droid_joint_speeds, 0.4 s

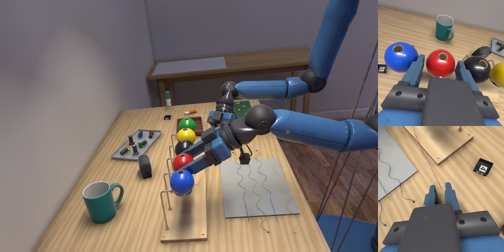R joints 5 9 86 41 -73 -66, 578 -119 31, 40 60 -69, 83 -55 0, 20. L joints 0 9 101 5 -49 -5, 677 207 163, 87 -5 -49, -6 -100 0, 68. Torso joints 689. Camera 641 879 591, 2 -90 -43, -99 3 -11

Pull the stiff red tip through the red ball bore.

[0.13, -0.22, 0.63, -0.02, -0.39, 0.17, 0.79, 0.03, -0.28, 0.57, 0.01, -0.30, 0.00, 0.29, 0.000]
